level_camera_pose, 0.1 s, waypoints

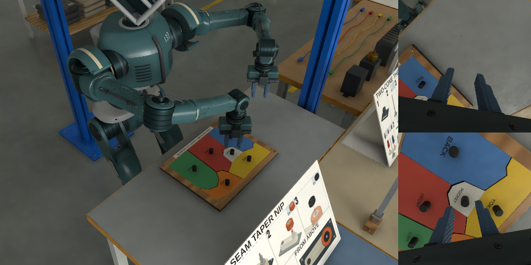R 139 1008 974, 0 100 0, 100 0 4, 35. L 249 930 1172, 0 100 0, 100 0 -4, 36. Base. Camera 1072, 1 70 72, 100 -2 0
R535752493500600500600500504035 L562733543500600500600500496036 B500500500

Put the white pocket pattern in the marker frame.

R534747493500600501600500504035 L562733543501600501600500496036 B500501500
